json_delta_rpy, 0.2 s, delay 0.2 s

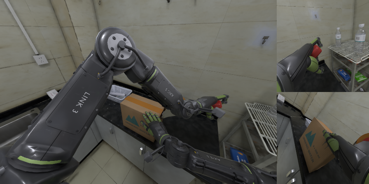R 424 94 966, 34 31 -89, 66 59 46, 29, tips 55 104 74, 26 141 100, 4 154 101, -17 146 96, -40 123 84. L 520 -190 1135, 20 -69 -69, -83 25 -49, 20, tips -4 -24 122, 33 -78 75, 6 -40 66, -9 -35 64, -20 -34 63. Base. Head 23 34. Camera 105 30 1455, 77 33 -55, 39 -92 0

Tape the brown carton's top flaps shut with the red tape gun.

{"right": {"grip": 0.15, "ring": {"ring_x": 0.1, "ring_y": 1.6, "ring_z": -0.3}}, "left": {"position": {"x": -0.7, "y": 1.7, "z": -8.6}, "rotation": {"roll": 0.3, "pitch": 0.4, "yaw": 0.3}, "grip": 0.07, "index": {"index_x": 0.0, "index_y": -1.5, "index_z": -0.5}, "middle": {"middle_x": -2.1, "middle_y": 0.3, "middle_z": 5.4}, "ring": {"ring_x": 1.6, "ring_y": 0.5, "ring_z": 2.6}}}
